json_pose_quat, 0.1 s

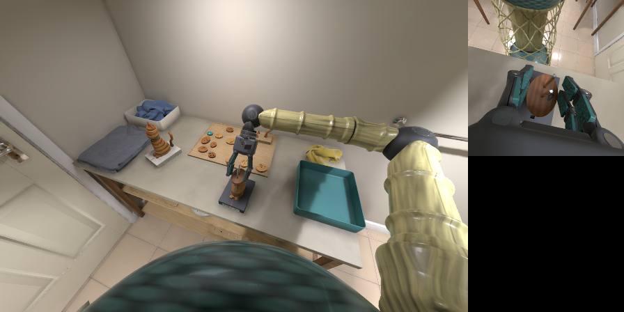R 507 16 158, -61 20 -77, 32 95 0, 57. Base. Head 4 46. Camera 130 5 658, 69 5 -72, 7 -100 0
{"arm": {"position": [0.507, 0.016, 0.158], "rotation": [0.338, -0.150, -0.927, -0.054], "gripper": 0.057}, "base": [0.000, 0.000, 0.000], "head": [0.071, 0.811]}

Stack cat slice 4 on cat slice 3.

{"arm": {"position": [0.506, 0.016, 0.124], "rotation": [0.336, -0.151, -0.928, -0.055], "gripper": 0.047}}
